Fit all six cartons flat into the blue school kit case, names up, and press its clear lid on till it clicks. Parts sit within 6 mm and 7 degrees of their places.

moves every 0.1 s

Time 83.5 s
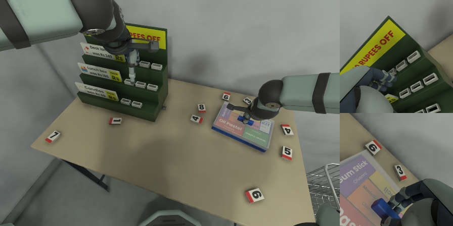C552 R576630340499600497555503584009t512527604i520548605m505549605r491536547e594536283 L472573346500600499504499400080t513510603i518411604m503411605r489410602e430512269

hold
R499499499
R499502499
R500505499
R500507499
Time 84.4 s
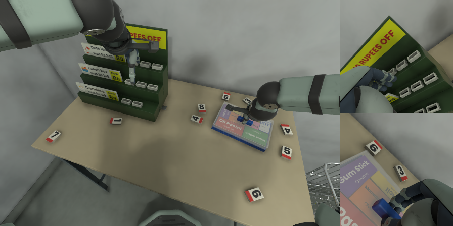C552 R576631342500600499554501584008t512527604i519547605m505548604r491536547e594537285 L472573347500600499504499400080t513510603i518411604m503411605r489410602e430512270

R500518498
R501518498
R501518498
hold
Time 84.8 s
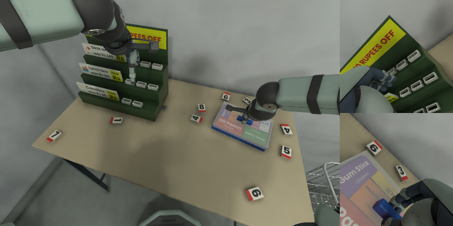C552 R576632343499600499555501584008t511527604i519547605m505548604r491536547e594537286 L472573347500600499504500400080t513510603i518411604m503411605r489410602e431513271

hold
R501512498
R501506498
R501501498 L501500502
R501497498
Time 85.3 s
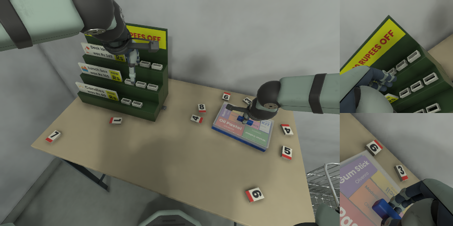C552 R576631341499600498554502584009t511527604i519548605m505548604r491536547e594536284 L472573347500600499504499400080t513510603i518411604m503411605r489410602e430512270

R500495498
R500493498
hold
hold
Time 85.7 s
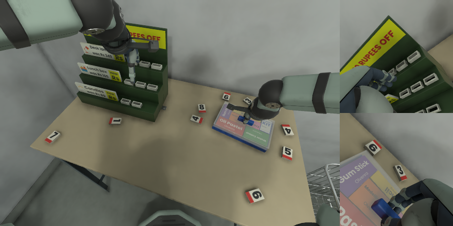C552 R576630340499600497554503584009t512527605i520548606m505549605r491536547e594535282 L472573346499600499504499400080t513510603i518411604m503411605r489410602e430512268

hold
hold
hold
hold
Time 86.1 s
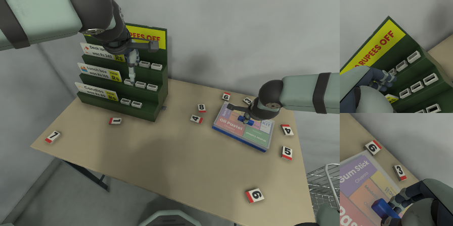C552 R576630340499600497554503584009t512527605i520549606m505549605r491536547e594535282 L472573346499600499504499400080t513510603i518411604m503411605r489410602e430512268

R499499499
R499501499t502516494i499492497m500492496
Rt500505499i500497499m500497499
Rt500499500i500501500m500501500
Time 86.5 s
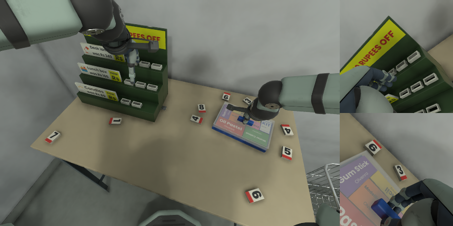C552 R576630341499600498555502584011t512526605i520549606m505550605r491536547e594536283 L472573346500600499504499400080t513510603i518411604m503411605r489410602e430512269

hold
Ri499501500m500501500
Rt500500499i500501500m500501500
R499498499t500498500i500503500m500503500
R499492499t500494500i500507500m500506500r500499502
R499484498t501492500i500510500m500509500r500499504
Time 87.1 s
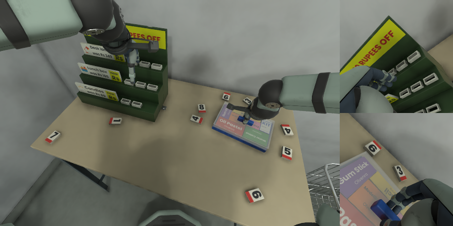C552 R576629341499600498555502584018t512523605i520553606m505554605r491536547e594535282 L472573346500600499504499400080t513510603i518411604m503411605r489410602e430512269

R499473498t501491500i500510500m500510500r500499504e503490488
R500463498t501494500r500499505e503487484
R500458498t500497500r500499504e501484482
R500458499r500499503e499484483
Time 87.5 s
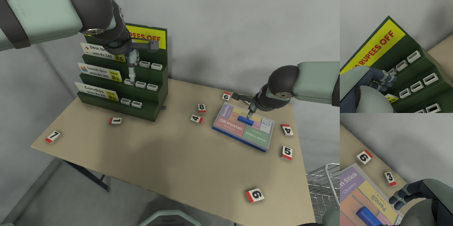C552 R576615341499600498554503584036t513515605i520563606m505563605r491534553e595529276 L472573346500600499504499400080t513510603i518411604m503411605r489410602e430512269

R499467499r500500502
R499477499
R499488499
hold
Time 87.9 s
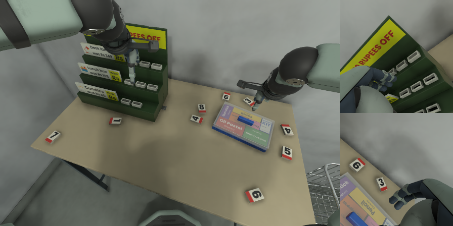C552 R576605341499600498554503584036t512515605i520563606m505564605r491534555e594525271 L472573346500600499504499400080t513510603i518411604m503411605r489410602e430512269

hold
hold
hold
hold
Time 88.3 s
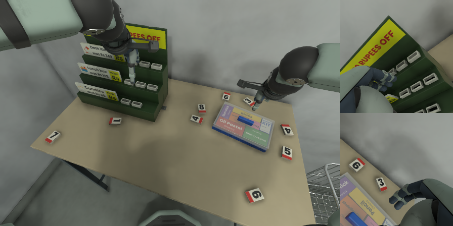C552 R576605341499600497554503584036t512515605i520563606m505564605r491534555e594525271 L472573346500600499504499400080t513510603i518411604m503411605r489410602e430512269

R500500499
hold
hold
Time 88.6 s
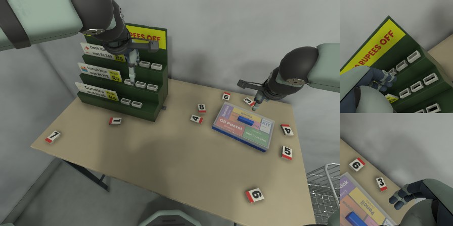C552 R576605341499600497554503584036t512515605i520563606m505564605r491534555e594525271 L472573346500600499504499400080t513510603i518411604m503411605r489410602e430512269

hold
hold
hold
hold
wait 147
done
